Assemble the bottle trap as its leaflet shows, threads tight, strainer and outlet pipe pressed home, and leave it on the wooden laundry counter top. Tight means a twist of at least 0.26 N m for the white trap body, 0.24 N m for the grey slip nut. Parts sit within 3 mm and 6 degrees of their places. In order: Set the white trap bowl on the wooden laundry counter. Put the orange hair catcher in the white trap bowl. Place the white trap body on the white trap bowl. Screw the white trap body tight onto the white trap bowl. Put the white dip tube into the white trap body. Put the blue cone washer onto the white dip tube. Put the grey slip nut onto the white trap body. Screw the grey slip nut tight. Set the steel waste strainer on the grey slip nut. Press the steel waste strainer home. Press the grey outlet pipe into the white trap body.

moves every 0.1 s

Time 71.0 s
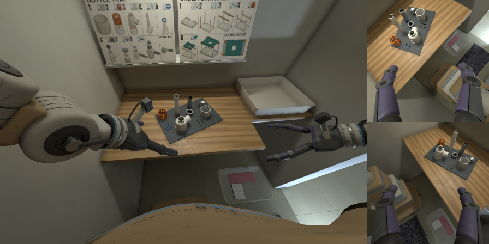C551 R576593304432566531544504589126t500426646i500574647e641533229 L479581299530584546576509435126t500575646i500426647e413497281

R499498499 L499499499
L500499498
L502500497498498498500
L505502496495496495500
L510504494492493492500e499514509
L514505492489490490500e500520513
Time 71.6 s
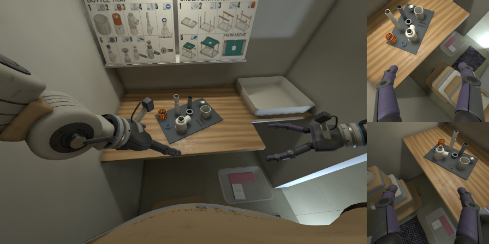C551 R576593304432566531545504589126t500426646i500574647e641533230 L481582298532585542580500440126t500575646i500426647e413500283

L518507490485487488500e500525515
L523508488481483485500e500529516
L526508486477480483500e499536517
L528507485473476482500e498541517
L529506485469474481500e498548515
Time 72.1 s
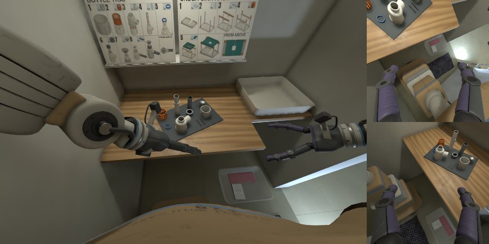C551 R576593304432566531545504589126t500426646i500574647e641533229 L492586293543587526589466469126t500575646i500426647e413516290

L530505485464471481500e498552512
L530504485459468482500e499557509
L529502487456467484500e501562505
L528502489451465485500e502566500
L525502492448464487500e500569493
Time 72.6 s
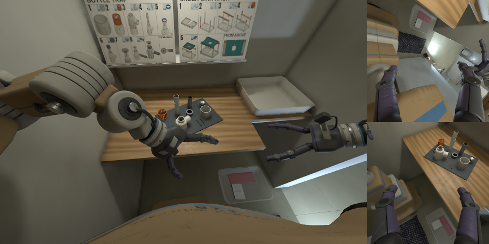C551 R576593304432566531545504589126t500426646i500574647e641533229 L510588285565576493564451559126t500575646i500426647e413545294

L522504495444463489500e502568487
L518506498440464492500e503567480
L514510501437465494500e504566473
L510514503435467495500e505564467
L507519504433469497500e506561461
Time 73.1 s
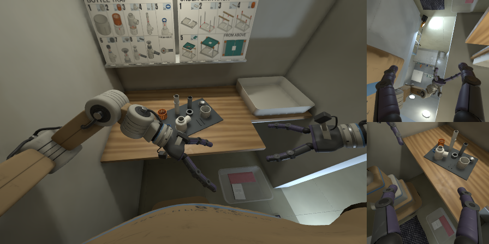C551 R576593304432566531545504589126t500426646i500574647e641533229 L520592284585546474508538592126t500575646i500426647e414578283

L502525504433472498500e507555456
L499530502433474499500e507549452
L495534499435477499500e506542450
L493538496436480499500e507536449
L491539492440483499500e507529450
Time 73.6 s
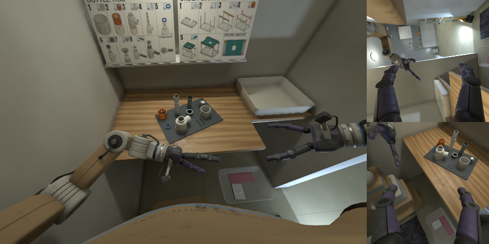C551 R576593304432566531544504589126t500426646i500574647e641533229 L520607286597514479486599497126t500575646i500426647e418602259

R499499499 L490540488443485499500e507523450
L490539485447486499500e506518453
L490536483453488498500e505513457
L490534481457490498500e505510460
L490529481464492498500e505507466
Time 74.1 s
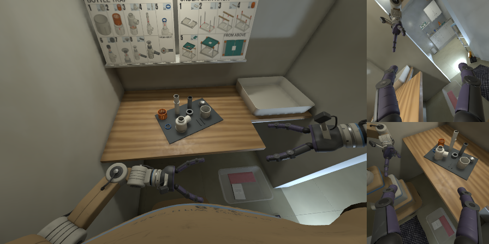C551 R576593304432566531544504589126t500426646i500574647e641533230 L515626279600499497498557418126t500575646i500426647e420611236

L492525481469493498500
L493519484476495499500
L495514488482496499500
L496508492489497499500
hold
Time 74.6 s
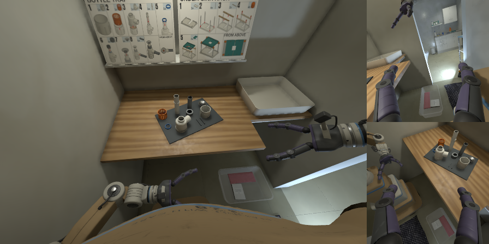C551 R576593304432566531544504589126t500426646i500574647e641533230 L512636273600497507507521402126t500575646i500426647e422612225

hold
hold
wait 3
L499498498
hold
hold
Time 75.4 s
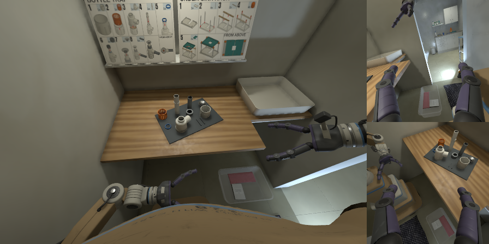C551 R576593304432566531544504589126t500426646i500574647e641533230 L512636272600497507508519402126t500575646i500426647e422612224

hold
B501500502
B507498511
L499499499 B517495527
B528492544
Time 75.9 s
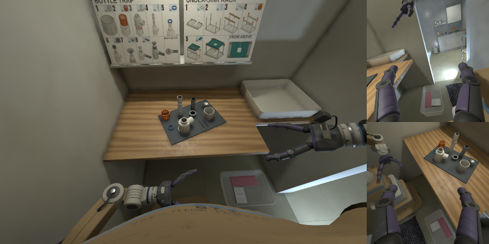C551 R576593305432566531545503589126t500426646i500574647e641533232 L512636273600497507508520402126t500575646i500426647e422612226

B537489558
B543488566
B546488571
B546488572
B543489568
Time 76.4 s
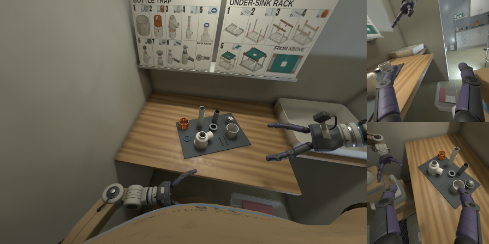C551 R575593304432566531544504589126t500426646i500574647e640533224 L512636272600497507508519402126t500575646i500426647e421612223

B536490557
B529492544
B518495527
hold
hold
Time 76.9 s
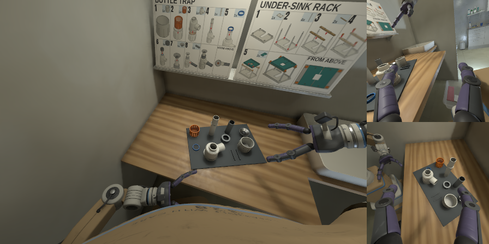C551 R575593303432566531544504590126t500426646i500574647e640533228 L512636271600497507508519402126t500575646i500426647e421612222

hold
hold
hold
hold
hold
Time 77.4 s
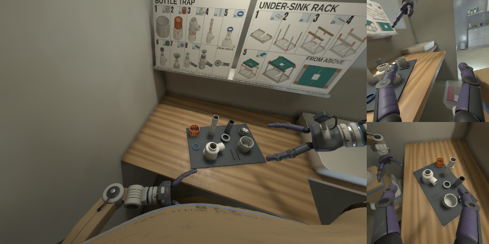C551 R576593304432566531544504589126t500426646i500574647e641533230 L512636272600497507508519402126t500575646i500426647e421612224

hold
hold
hold
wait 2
R498499499502498499500
R497501499504495497500
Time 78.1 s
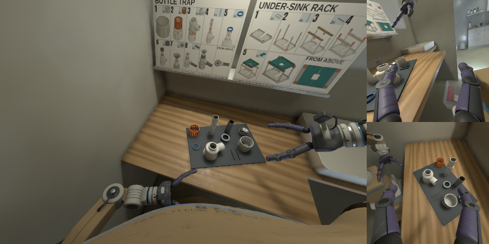C551 R576593304432566531544504590126t500426646i500574647e641533230 L512636272600497507508519402126t500575646i500426647e422612224

R496502500507492496500
R495503501509490494500
R494504502512487493500e501507509
R493505502514484492500e501508511
R492506502516481490500e502506513
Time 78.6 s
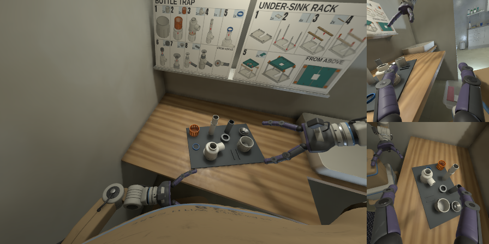C551 R573596306433568529524483596126t500426646i500574647e641535234 L512636272600497507508519402126t500575646i500426647e422612224

R491508502518478488500e502505516
R490508503521475487500e501508517
R490508504522472486500e502508520
R490509503523469485500e501506522
R490509504525466484500e499504524
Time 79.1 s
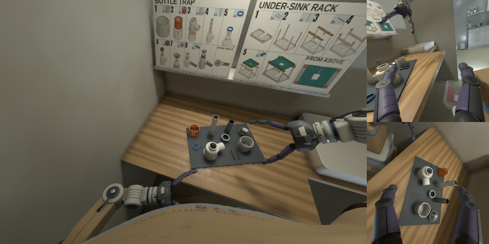C551 R570600307436572525479452585126t500426646i500574647e642538244 L512635272600497507508519402126t500575646i500426647e422612224

R490509504527464483500e498504525
R490509504528461482500e497503525
R491509505529459481500
R492509505529457480500
R493508506530454479500
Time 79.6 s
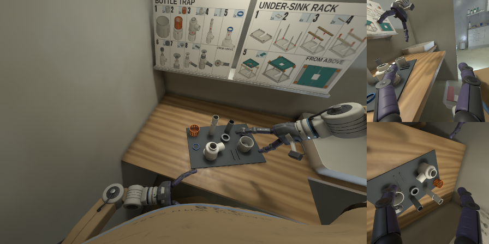C551 R565606310445581521419442512126t500426646i500574647e640540256 L512636272600497507508519402126t500575646i500426647e422612224

R494507506529452478500e492498529 Le500500501
R495506508528451478500e491495530
R497504509528451477500e490493528
R498504509527449476500e489492527
R500501510526449476500
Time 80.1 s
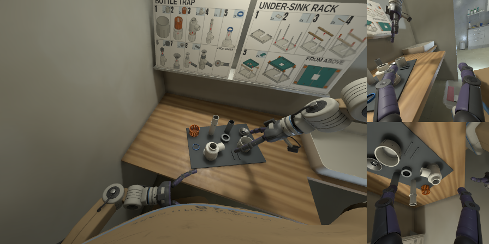C551 R564611315460589522436490424126t500426646i500574647e636538270 L512636272600497507508519402126t500575646i500426647e422612224

R501500512524449475500
R502499512522451475500e486490524
R502497513521452475500e486487522
R503495513519453475500e486487520
R503494513517456475500e487488518
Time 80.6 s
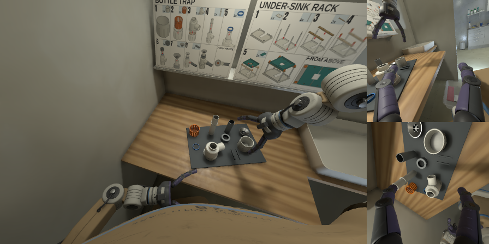C551 R566610322477593530523535409126t500426646i500574647e629533281 L512636272600497507508519402126t500575646i500426647e422612224

R504492514516457475500e485486517
R504491513514460475500
R503490512512464476500
R502491512510467478500
R502491511508471480500e489489510
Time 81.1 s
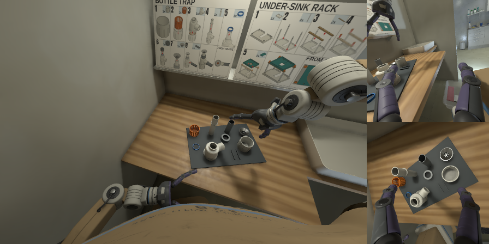C551 R568607330492591541587527458126t500426646i500574647e623527289 L512636272600497507508519402126t500575646i500426647e422612224

R502491509507475482500e490488508
R502491508506479484500e491491507
R501492506505482487500e493494505
R501493505504486489500
R500495503503491492500
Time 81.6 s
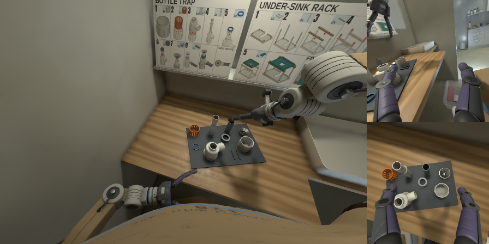C551 R570603334499587549600504495126t500426646i500574647e618523292 L512636272600497507508519402126t500575646i500426647e422612224

R499496501502495496500
hold
R500498499
R500499499500500499500
hold
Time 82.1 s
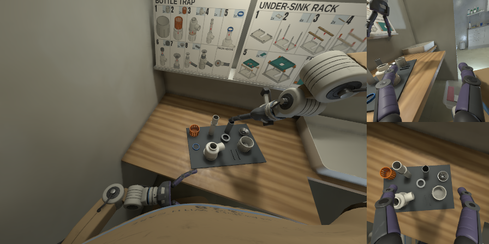C551 R570602335500587550600500500126t500426646i500574647e618523292 L512636272600497507508519402126t500575646i500426647e422612224

R499499499500500500500t500504500i500495500 L498499500t500496500i500505500
R502506498500501500500t500512500i500488500 L492499505499497501500t500488500i500512500
R506516497500502500500t500512500i500489500 L484500513497493501500t500488500i500512500
R511527496499503500500t500510499i500490499 L476501520495489502500t500490500i500511500
R515535496499504500500t500507500i500489500 L470502526495487502500t500493500i500511500
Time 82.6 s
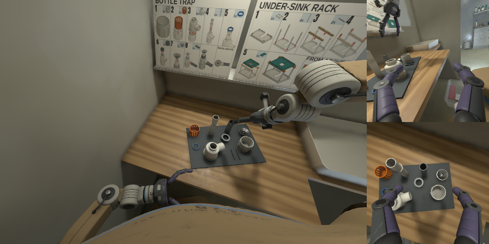C551 R572607335501587550600500498108t500438646i500562647e619527292 L508636276599499514514516402108t500562646i500438647e420612221

R518541496498506500500t500505500i500489500 L467502528494486503500t500495500i500504500
R518544495498507500500t500505500i500495500e506525495 L467501529494485503500t500495500i500504500
R517542495499507500500t500506500i500496500e506523497 L468501529494485503500t500501500i500504500
R516538496499506500500t500507500i500496500e506521496 L468501529494485502500t500492501i500521499
R513530496499504500500t500503501i500488500e504517495 L468502528494485502500t500498500i500502500
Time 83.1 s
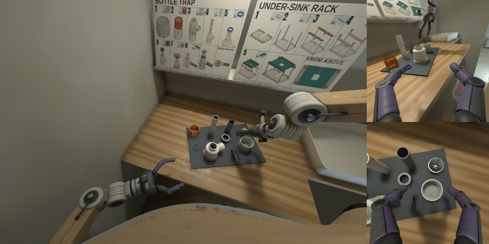C551 R582631333507589546599499486085t500449646i500550647e622540291 L490638293592508539539506408087t500555647i500452647e417611216

R510522497t500499500i500498500 L467502529494485503500t500496500i500504500
R504510498500501501500t500501500 L469504528495486503500t500501499i500491500
R501503499 L471507527495486503500
L481516521496490502500
Rt500501500 L492525513498494501500
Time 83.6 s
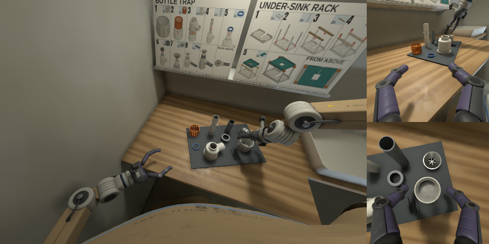C551 R585637333508589545599500484081t500450646i500547647e624543289 L476641307580516557558501419087t500552646i500449647e417611216

L499527507499497500500
L502524503
L502514501
L500505499500500501500
hold
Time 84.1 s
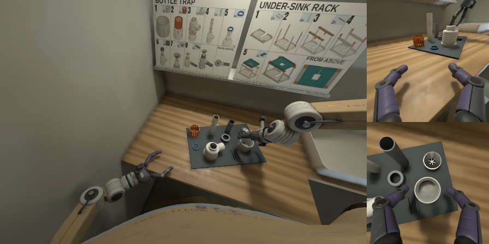C551 R585637333507589545599500484080t500451646i500548647e624543289 L476652310578517560561500421088t500552646i500448647e418612221

hold
hold
hold
R499498498
R498497498
hold
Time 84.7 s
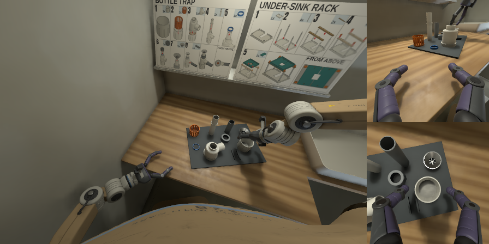C551 R584637332507589545599500484080t500451646i500548647e624543289 L476652310578517560561500421088t500552646i500448647e418612220

hold
hold
R499507499
R499515499
R499519499
